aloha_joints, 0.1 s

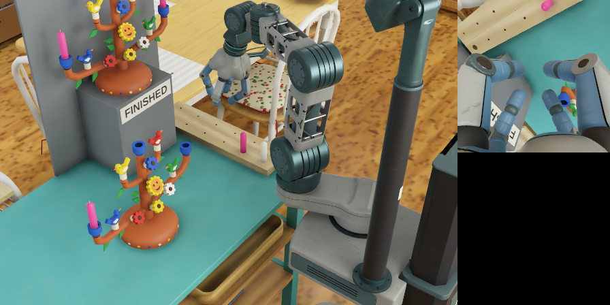R joints -20 45 -16 113 -18 67 -114, 522 -27 1095, 27 0 -96, -27 96 -7, 41, tips 0 -30 157, 30 0 157, 0 30 158, -30 0 158. Torso joints 575. Base. Camera -417 1143 2072, 49 -62 -62, -79 -61 -1
[-0.348, 0.784, -0.273, 1.979, -0.308, 1.169, -1.993, 0.26, 0.000, -0.030, 0.157, 0.030, 0.000, 0.157, 0.000, 0.030, 0.158, -0.030, 0.000, 0.158, 0.575, 0.000, 0.000, 0.000]

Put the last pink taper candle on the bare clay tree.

[-0.276, 0.823, -0.322, 2.156, -0.296, 1.007, -2.290, 0.26, 0.000, -0.030, 0.157, 0.030, 0.000, 0.157, 0.000, 0.030, 0.158, -0.030, 0.000, 0.158, 0.575, 0.000, 0.000, 0.000]
